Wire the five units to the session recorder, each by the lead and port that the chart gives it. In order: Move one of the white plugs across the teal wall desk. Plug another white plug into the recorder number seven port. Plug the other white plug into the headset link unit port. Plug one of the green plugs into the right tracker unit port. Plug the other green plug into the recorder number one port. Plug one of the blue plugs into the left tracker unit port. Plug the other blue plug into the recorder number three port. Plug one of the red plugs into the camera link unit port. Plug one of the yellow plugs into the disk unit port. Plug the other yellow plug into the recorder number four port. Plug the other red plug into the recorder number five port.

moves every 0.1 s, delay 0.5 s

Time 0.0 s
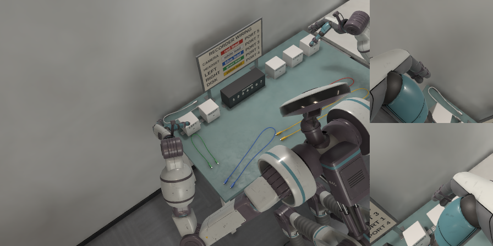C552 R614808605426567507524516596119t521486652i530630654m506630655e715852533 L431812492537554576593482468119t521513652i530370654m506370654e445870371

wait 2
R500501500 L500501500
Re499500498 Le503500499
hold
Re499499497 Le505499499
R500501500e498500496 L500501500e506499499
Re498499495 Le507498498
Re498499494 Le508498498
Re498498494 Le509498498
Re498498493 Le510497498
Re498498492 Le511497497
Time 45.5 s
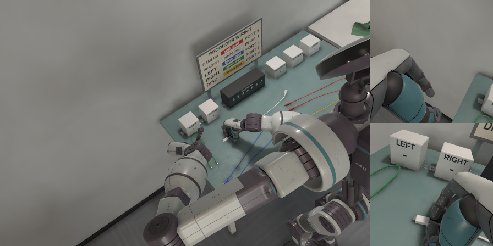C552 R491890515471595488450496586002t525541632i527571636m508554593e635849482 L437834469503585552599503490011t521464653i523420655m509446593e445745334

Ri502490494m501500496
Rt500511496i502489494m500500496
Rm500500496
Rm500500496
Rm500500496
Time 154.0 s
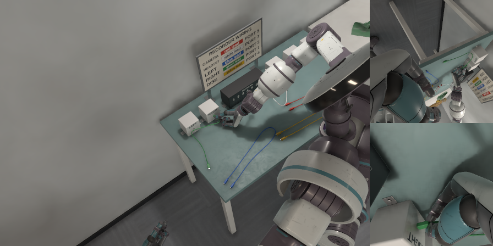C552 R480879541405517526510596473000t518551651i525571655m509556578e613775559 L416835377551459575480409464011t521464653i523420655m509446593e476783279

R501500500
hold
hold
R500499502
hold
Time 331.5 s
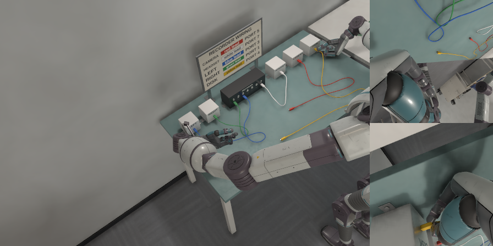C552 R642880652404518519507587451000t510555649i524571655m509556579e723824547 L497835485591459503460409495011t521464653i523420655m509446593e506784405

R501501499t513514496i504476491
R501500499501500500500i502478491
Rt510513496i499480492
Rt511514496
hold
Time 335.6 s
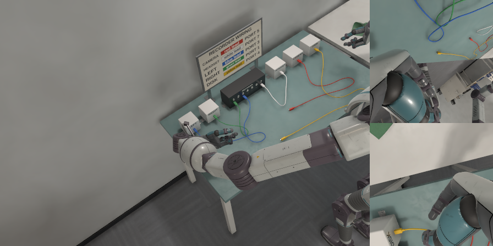C552 R672856635415546524545589492011t521536653i523580655m509554593e769815529 L497835485591459503459409495011t521464653i523420655m509446593e506784405

R474506461513487500500e508505482
R474505461513487500500e506505482
R474504461513487500500e504505483
R475502461513487500500
R475503460513487500500
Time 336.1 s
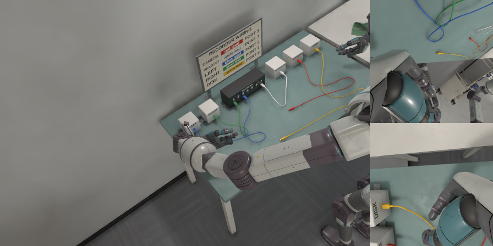C552 R660858618411543516546587519010t521537653i523580655m509554593e773819520 L497835485591459503459409495011t521464653i523420655m509446593e506784405

R474501461513487500500
R474501461513487500500
R474500461513486500500e499505491
R474501461512486500500e499505493
R474501461512487500500e497507492
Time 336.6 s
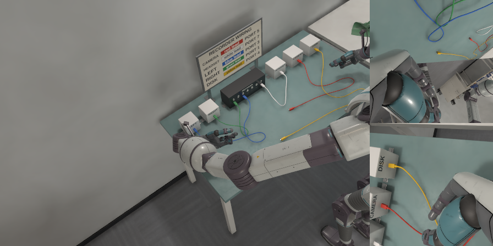C552 R646860596409542504538578550010t521537653i523580655m509554593e776821511 L497835485591459503459409495011t521464653i523420655m509446593e506784405

R474500461513487500500e495508490
R474499462513486500500e494507491
R474500462513486500500e493507493
R475501461513487500500e492508494
R475501461513487500500
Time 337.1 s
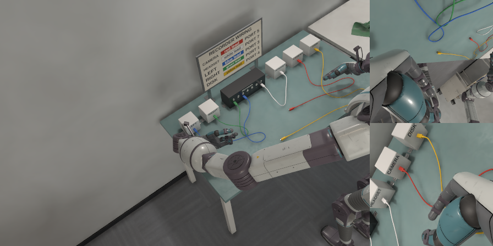C552 R631861574411544491523562575010t521537653i523580655m509554593e775825504 L497835485591459503459409495011t521464653i523420655m509446593e506784405

R474500462512487500500
R474502463511488500500
R476507463511489500500e487510493
R476510463510490500500
R476512464508491500500
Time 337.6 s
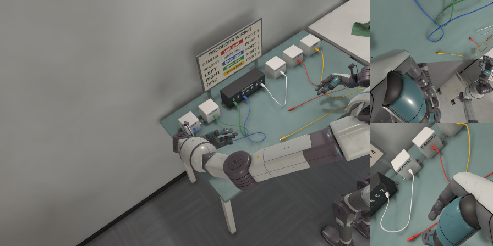C552 R617861553415549481503540591010t521537653i523580655m509554593e771830500 L497835485591459503459409495011t521464653i523420655m509446593e506784405

R476514465507491500500
R477516465508492500500e484511488
R478516465508492500500e483511488
R478516465507492499500e483511487
R480514469506493500500e484510488
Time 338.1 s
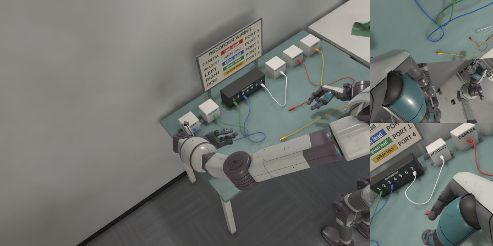C552 R603863533420555475483520597010t521537653i523580655m509554593e764836495 L497835485591459503459409495011t521464653i523420655m509446593e506784405

R483510475505494500500e486508491
R489509482503496500500e491505494
R493505489502498500500e494503497
R496501495501499500500e497501499
R499501499
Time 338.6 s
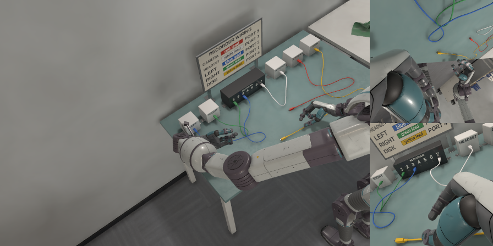C552 R591872514425560471468506595010t521537653i523580655m509554593e754843488 L497835485591459503459409495011t521464653i523420655m509446593e506784405

hold
hold
R495501500
R489503500
R480507499
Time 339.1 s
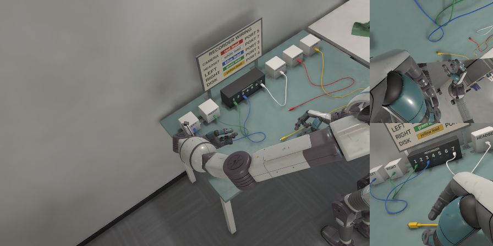C552 R584875505427562470462500593010t521537653i523580655m509554593e749846485 L497835485591459503459409495011t521464653i523420655m509446593e506784405

R473509499
R470510499
R471510500500501500500e471510497
R478511500
R486512500
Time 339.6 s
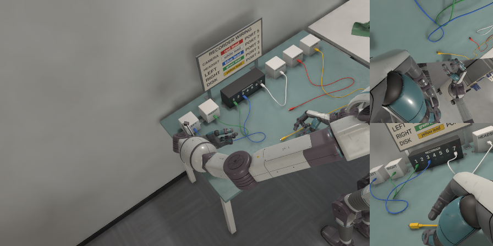C552 R582876505427562470462500593010t521537653i523580655m509554593e747846484 L497835485591459503459409495011t521464653i523420655m509446593e506784405

R494512500
R499512500
R501509500
R500507500
R500507500
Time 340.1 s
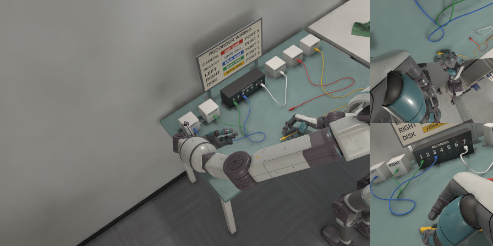C552 R568882505427562470463501593010t521537653i523580655m509554593e733852483 L497835485591459503459409495011t521464653i523420655m509446593e506784405

Rt496500500
hold
Rt495500500
Rt496501500i499499500
Rt497505500i500496500
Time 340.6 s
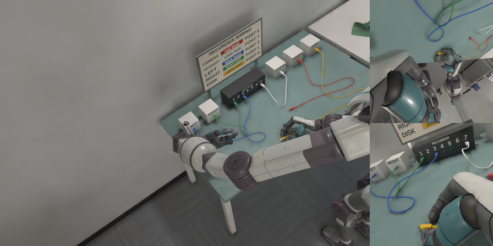C552 R566885505427561470463500593010t524537653i524579655m509554593e731852482 L497835485591459503460409495011t521464653i523420655m509446593e506784405

hold
Rt497506500i500494500
Rt497507499i500494500
Rt496507499i500493499
Rt497507499i501492499
Ri501492499
Rt497500500i500497500
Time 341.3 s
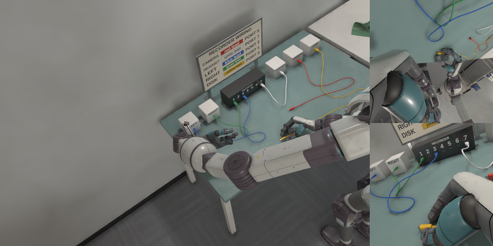C552 R566885505426561470463500593007t525539654i524578655m509554593e731852481 L497835485591459503459409495011t521464653i523420655m509446593e506784405

Rt496505498i500494498m500500499
Rt497511496i501489496m500499496
Rt498515494i502486494
Rt498514495m500500496
Rt498514496i502486495m500500496
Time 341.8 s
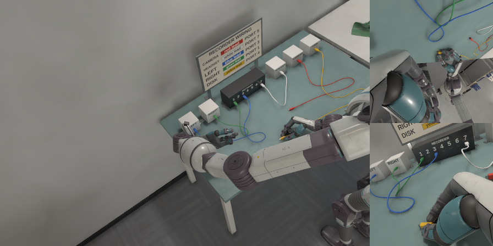C552 R567885505426561471463500593000t525545654i525572656m509554593e731852481 L497835485591459503459409495011t521464653i523420655m509446593e506784405

Rm500500496
hold
Ri502485495m500500496
R500505499
R500503499m500500496
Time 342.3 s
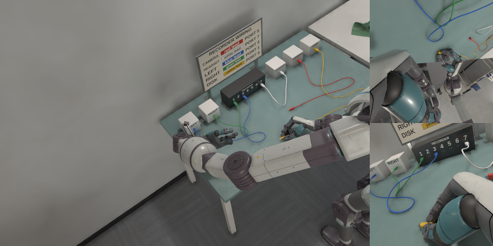C552 R566886505426561471463500593000t525547653i525571655m509553589e731852481 L497835485591459503459409495011t521464653i523420655m509446593e506784405

R500500498
R496494496m500501498
R491488493
R482484488t499509497i502489497m500502498e483503497
R473486482t499505498i501493498e474505492
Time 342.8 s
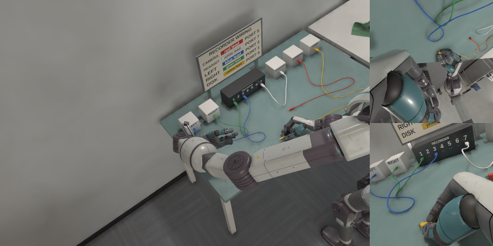C552 R566886505426561471463500593000t525547653i525571655m509554583e731852481 L497835485591459503460409495011t521464653i523420655m509446593e506784405

R463488477e463507482
R457490473499502500500t500506498m500500501e456508473
R454491473498504500500t500507498i501492498e452506466
R453492473497506501500t501509497i502491497e450502462
R452492475495508501500t501507498i501492498e450499474
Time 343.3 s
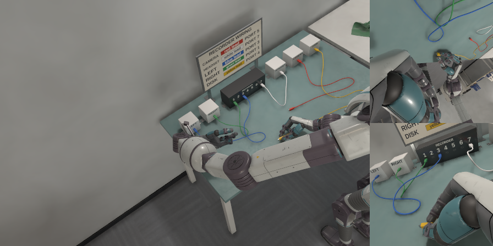C552 R562881502427561471463500593000t523547653i524571655m509555579e727853480 L497835485591459503460409495011t521464653i523420655m509446593e505784405

R453493477494510501500t501509497i501491497m500500499e450497491
R457494482494512502500t501510497i502490497e454496498
R463493487493513502500t501512497i502488496e459494499
R473494496492513503500t501513496i502487495e468495498
R483494504492513504500t501514496i502486495e478496499
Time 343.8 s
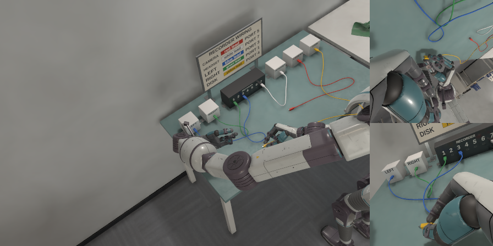C552 R539875489425560473468503595000t523546653i524571655m509556579e703856466 L497835485591459503459409495011t521464653i523420655m509446593e506784405

R494495511491514504500t501512496i502488496e487498505
R499492516491515505500t501514495i502487495e490498513
R501494519491516505500t502514495e492498518
R501496519490516505500i503486495e491497520
R501494519490515505500e489497521
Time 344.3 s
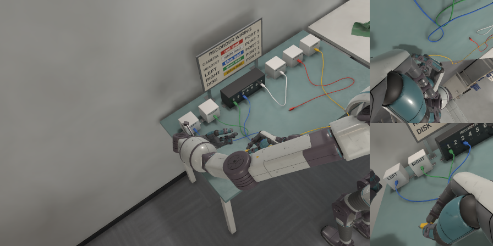C552 R516871482416552483490516598000t523546653i524570655m509556579e678854464 L497835485591459503459409495011t521464653i523420655m509446593e506784405

R501494519491515505500e488496521
R501495518491515505500e487495520
R500494519490516505500e485494521
R501495519490516504500e484493522
R501495519490515504500e485493521
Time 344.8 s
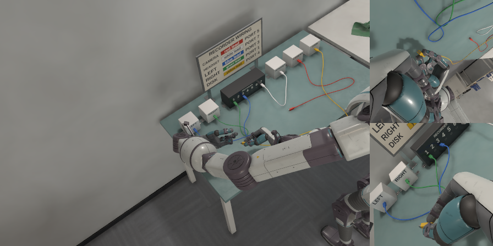C552 R516867491409542498513531594000t524547653i524571655m509556579e674853471 L497835485591459503459409495011t521464653i523420655m509446593e506784405

R501493522489513506500e490495512
R503495523488512506500e496500489
R506496525488511507500e501504471
R507497527487510508500e503504465
R509498530487510509500e503503469
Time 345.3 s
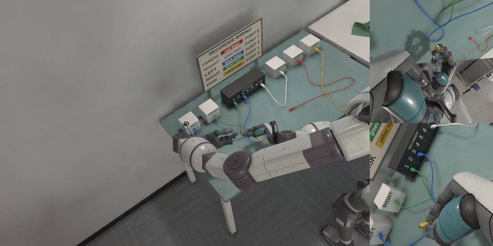C552 R517864502408534518534550580000t524547653i525571655m509556579e667850482 L497835485591459503459409495011t521464653i523420655m509446593e506784405

R509499531487510510500e502501473
R510499531487509510500e500500476
R509498531487509509500t503513496i501485495e497499479
R510499530487509509500e495498482
R509498530487509510500e493497485
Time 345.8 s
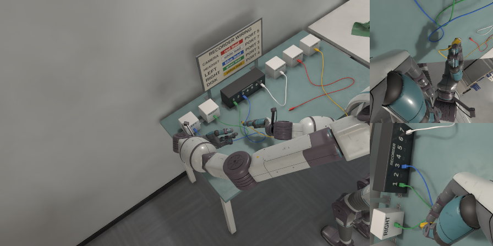C552 R519861516409528531541571558000t524547653i525571655m509556579e666850476 L497835485591459503459409495011t521464653i523420655m509446593e506784405

R509499531487508509500e493497492
R509503531487507508500
R509506531487505507500
R510509532488503506500e502501519
R510513532489501504500e508503530
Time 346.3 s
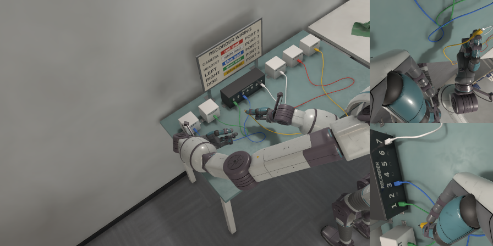C552 R525860535411520541533590528000t525547653i524570655m509556579e664850463 L497835485591459503459409495011t521464653i523420655m509446593e506784405

R510516532489499504500e511504535
R510516532489498504500e512503536
R510516531489499504500e513501537
R509513528491499504500e513499534
R508512524492499503500e512499530
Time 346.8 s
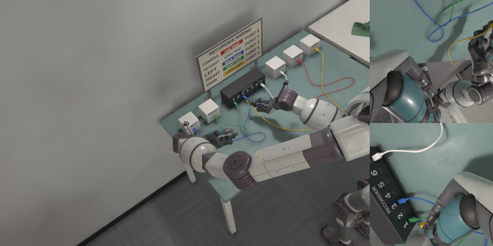C552 R529862550413517546522597505000t525546653i524570655m509556579e663849466 L497835485591459503459409495011t521464653i523420655m509446593e506784405

R506509516494499502500e508499522
R504506510497499501500e505499514
R502502504499499500500t501512496i502488496
R501501501499499500500t500507498i501493498
Rt500506498i501494498
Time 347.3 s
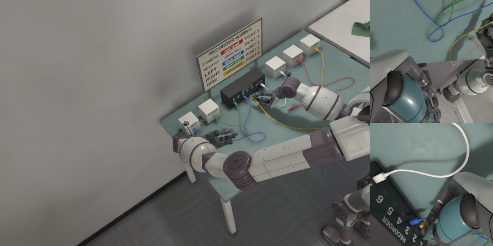C552 R534871566411519541514598486000t525546653i524570655m509556579e669850484 L497835485591459503460409495011t521464653i523420655m509446593e506784405

Rm500500501
hold
hold
R498502502499500499500
R496504504498501498500
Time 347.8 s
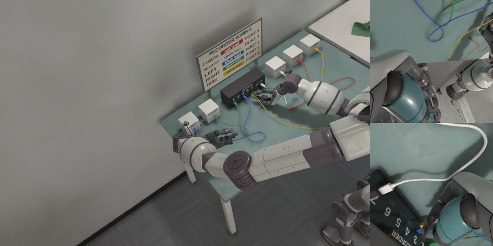C552 R536874571410519539512597480000t525546653i524571655m509556579e672850490 L497835485591459503459409495011t521464653i523420655m509446593e506784405

R494506506497502497500e485496501
R492507508496502497500e482495501
R492506507497501498500e485495503
R495503507
R497502505499500499500
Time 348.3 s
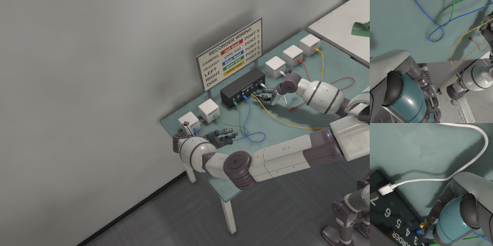C552 R536874572410520539513597479000t525546653i524571655m509556579e672850491 L497835485591459503459409495011t521464653i523420655m509446593e506784405

hold
R499500501
Rt497506498i501493498
hold
hold
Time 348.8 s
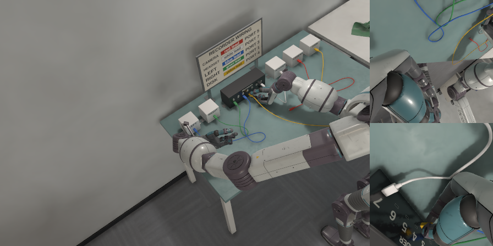C552 R533877575412525540516595475000t525546653i524571655m509556579e665847493 L497835485591459503459409495011t521464653i523420655m509446593e506784405

hold
R501500502499500502500
R501501504498500503500e506500506
R500502503498500503500e506500507
R499501502e503500505
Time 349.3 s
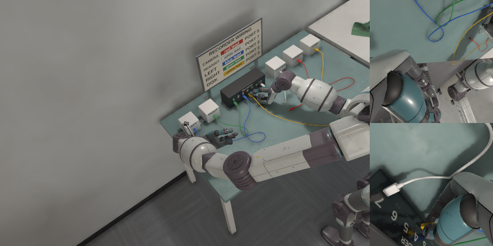C552 R532878576412526539516595474000t522546653i524571655m509556579e664847493 L497835485591459503459409495011t521464653i523420655m509446593e506784405

R499501501
R499500501
R498500501
R498501501
R498501501
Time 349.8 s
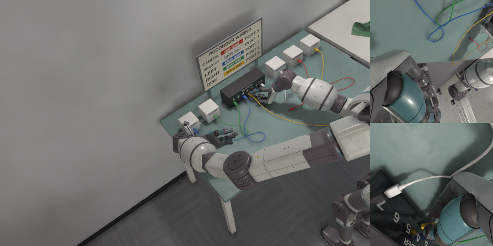C552 R532878577411524539513595472000t522546653i524571655m509556579e665847495 L497835485591459503460409495011t521464653i523420655m509446593e506784405

R498501501t500508498i501491497
R498501501t501509498i502490497
R498502502t501510497i502488496m500500499
Rt501512497i502487496
Rt501513496i502486495
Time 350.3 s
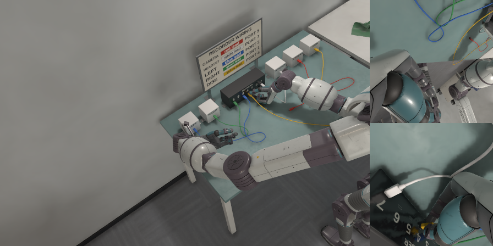C552 R532878577411524539513595472000t522546653i524571655m509556579e665847496 L497835485591459503460409495011t521464653i523420655m509446593e506784405

Ri503485495
Rt502513496i503484495
Rt502516495i503482494
R498501503499500501500t503518494i503480493
R498502504498500502500i503479492e502499505
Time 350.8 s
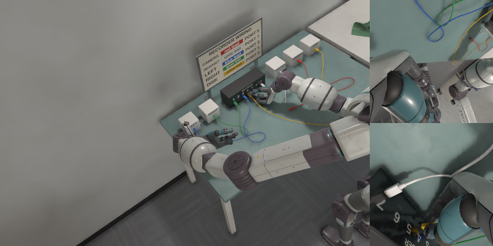C552 R531878577411523539513595472000t521547653i524571655m509556579e665846496 L497835485591459503460409495011t521464653i523420655m509446593e506784405

R498502504498500504500e505499508
R498502505497500506500e508500509
R499502505496500507500e508500509
R500502505496500506500e508501509
R499501505497500504500e506500508
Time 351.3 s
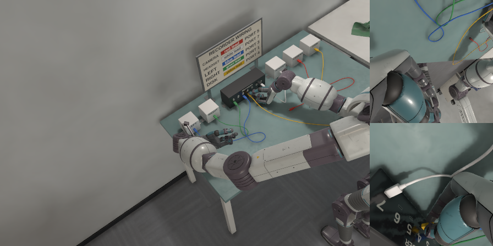C552 R531879577411523539512595471000t521548653i525571656m509556579e665846496 L497835485591459503460409495011t521464653i523420655m509446593e506784405

Re503499507
hold
hold
hold
hold
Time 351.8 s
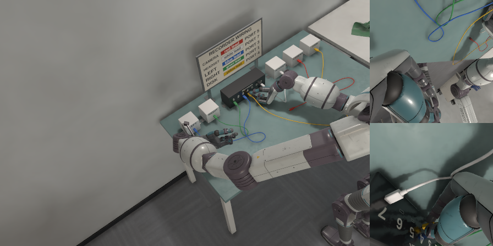C552 R532879578409517538503594465000t520548653i524571655m509556579e669847499 L497835485591459503460409495011t521464653i523420655m509446593e506784405

R498501502t504517494i504479492
R499501501t503511496i502485495m500500502
Rt502500499i500497498m500499505
R500501500t502492500i499505499m500499512
R500500499499499499500t502492501i499506500m500499507
R500500497498497497500t502492501i499506500
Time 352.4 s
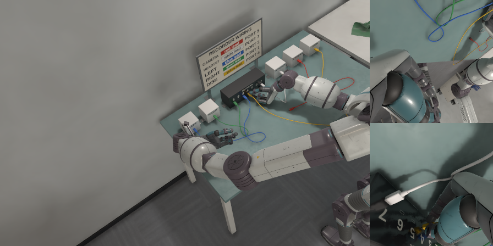C552 R532879578409517537502594465000t519548653i524571656m509556579e670847501 L497835485591459503460409495011t521464653i523420655m509446593e506784405

R501499497497496496500t501497500m500500503
R502499496497496496500i500501500m500499504
R501499496497496495500t500501500i500499500m500500503
R500499496496496495500i500499500m500501502
R500499496496496496500
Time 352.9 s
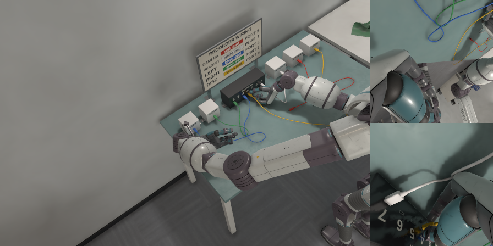C552 R532879578409517537503593464002t521542653i524575655m509554588e670847501 L497835485591459503459409495011t521464653i523420655m509446593e506784405

R501500497497496497500
R500499499
R500499500500499499500
hold
hold
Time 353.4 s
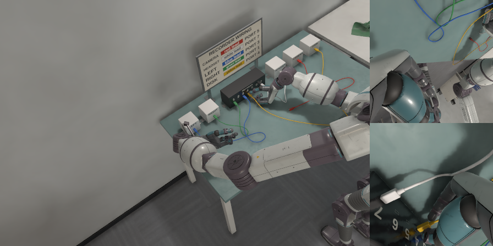C552 R532879576408526529513590459006t522539653i523577655m509554592e669845505 L497835485591459503459409495011t521464653i523420655m509446593e506784405

R499501500499500502500t499501500i500499500
R499502500498500503500t500505500i501495500
R500502500497500503500t500505500
R500500500498500502500t500505500i501495500
R500500500499500502500t499504500i500495500
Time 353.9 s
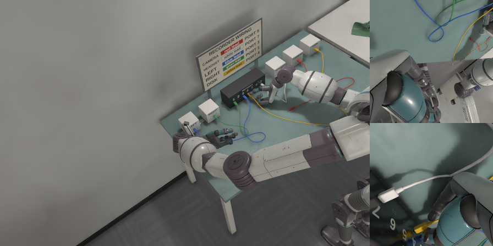C552 R532879575408530525517589458006t522539653i523577655m509555593e668844507 L497835485591459503459409495011t521464653i523420655m509446593e506784405

R499500501499500502500t500502499i500497499
Rt501510497i501490497m500499497
Rt502516495i503484495m500499496
R500500501t502518494i503483494m500499496
Rm500500496
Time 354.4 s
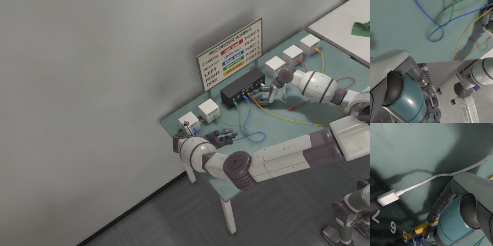C552 R532880575407527524514588455000t522544653i524572655m509555593e668844506 L497835485591459503459409495011t521464653i523420655m509446593e506784405

Rm500500496
Rm500500496
Rt503519494i503481493m500500496
R499500502t504524491i504477490m500500496
R499499503t504525490i504476489m500500496
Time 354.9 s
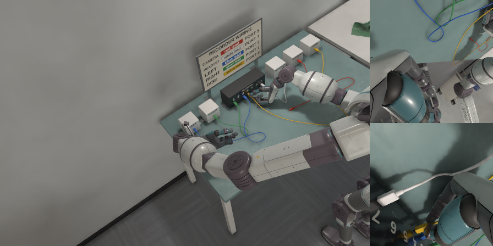C552 R532880575406526524513588454000t521546653i525569655m509554589e668844506 L497835485591459503459409495011t521464653i523420655m509446593e506784405

R499499504m500501497
R498499506t506523491m500501498e500498506
R496497508500500501500e499497507
R496496508499500502500e497496505
R495496509499500503500e496496504
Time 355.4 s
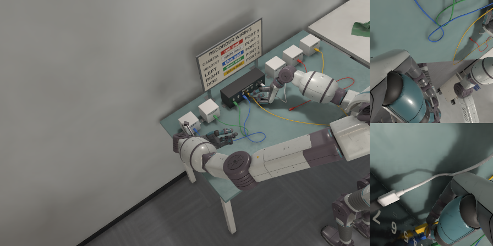C552 R532880575406526524512588454000t519547653i525569655m509554583e668844506 L497835485591459503459409495011t521464653i523420655m509446593e506784405

R494496509500501503500e496496505
R493496509e496497505
Re495496504
R493495508
hold
